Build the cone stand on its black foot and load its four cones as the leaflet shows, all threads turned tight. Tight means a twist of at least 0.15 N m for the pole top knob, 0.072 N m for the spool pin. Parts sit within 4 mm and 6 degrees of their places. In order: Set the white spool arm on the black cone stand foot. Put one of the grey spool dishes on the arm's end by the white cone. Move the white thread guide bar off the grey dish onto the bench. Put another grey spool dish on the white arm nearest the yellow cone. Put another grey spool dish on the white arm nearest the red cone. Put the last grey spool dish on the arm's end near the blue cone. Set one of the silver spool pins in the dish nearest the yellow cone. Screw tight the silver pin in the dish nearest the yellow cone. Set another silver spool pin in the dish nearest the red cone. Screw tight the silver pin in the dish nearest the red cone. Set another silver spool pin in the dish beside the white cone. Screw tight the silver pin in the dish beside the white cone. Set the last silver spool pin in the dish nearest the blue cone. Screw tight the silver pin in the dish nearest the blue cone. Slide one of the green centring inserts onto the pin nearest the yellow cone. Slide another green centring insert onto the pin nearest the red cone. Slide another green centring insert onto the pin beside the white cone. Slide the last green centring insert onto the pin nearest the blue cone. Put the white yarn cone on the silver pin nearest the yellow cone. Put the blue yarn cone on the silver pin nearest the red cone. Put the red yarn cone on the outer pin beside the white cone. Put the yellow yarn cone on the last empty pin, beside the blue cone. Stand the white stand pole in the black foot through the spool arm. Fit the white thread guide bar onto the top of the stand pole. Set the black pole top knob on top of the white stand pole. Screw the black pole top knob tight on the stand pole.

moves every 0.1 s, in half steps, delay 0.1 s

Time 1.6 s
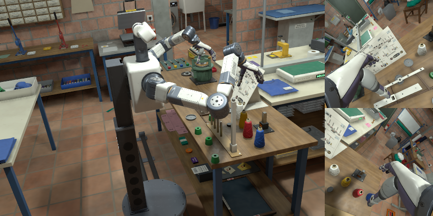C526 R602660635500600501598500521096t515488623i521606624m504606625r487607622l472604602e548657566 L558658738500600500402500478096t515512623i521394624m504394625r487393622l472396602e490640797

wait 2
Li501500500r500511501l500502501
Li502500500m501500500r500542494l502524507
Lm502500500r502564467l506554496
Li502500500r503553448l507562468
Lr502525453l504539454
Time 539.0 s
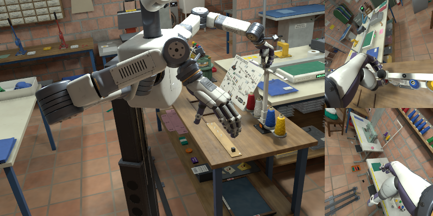C526 R525603430500600500582500443096t515488623i521606624m504606625r487607622l472604602e425575428 L629641649500600500439500421033t515478624i523429625m507429626r490460566l479460559e548572677

hold
hold
hold
hold
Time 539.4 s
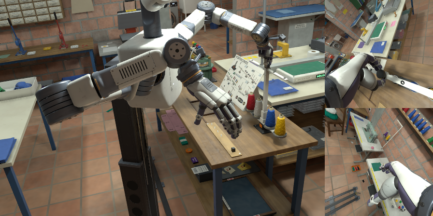C526 R525603431500600500582500443096t515488623i521606624m504606625r487607622l472604602e425575428 L629641648500600500447500415033t515478624i523429625m507429626r490460566l478461560e551569675

L502500500
L502500498500502500500t500495500i500505500m500506500
L502500500500504500500
L500498502500508500500t500495500i500505500m500506500
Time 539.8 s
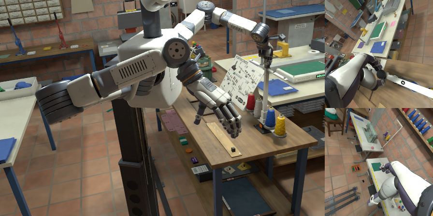C526 R525603430500600500582500443096t515488623i521606624m504606625r487607622l472604602e425575428 L629641648500600500446500416026t515474624i523433625m507433626r490460566l478461560e551570675

L498500502500508500500t500495500i500505500m500506500
L498500500500508500500t500501500i500505500m500501499
L500500500500508500500t500501500i500505500
L500500500500512500500t501490498i500503499m500505498l501500499
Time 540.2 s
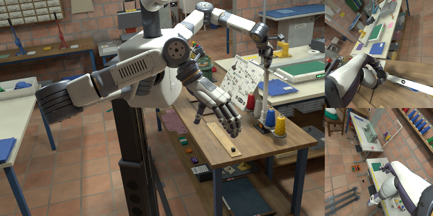C526 R525603431500600500582500443096t515488623i521606624m504606625r487607622l472604602e425575429 L629641649500600500442500419023t515474625i524436626m507435626r490460566l478461560e550570676

L500500500500520500500t502478494i499506498m499510497r500500497l501500497
L500500500500538500500i499506497
L500500500500568500500t501478493i498509497m499511496
L498500502500592500500r500500497l501499497
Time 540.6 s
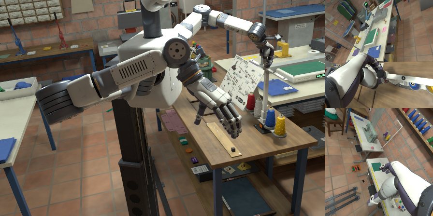C526 R525603430500600500582500443096t515488623i521606624m504606625r487607622l472604602e425575429 L629641648500600500423500437020t516471624i524436625m506437625r490460563l479461557e543578681

L498500502498602500500
L500500500500606500500t501475491i499512496m500513495r500500497e439620522
L502500500500606498500t501473490i498514496m500514494r500499497l500500498
L500500500500602498500t501471489i498514495l500500498
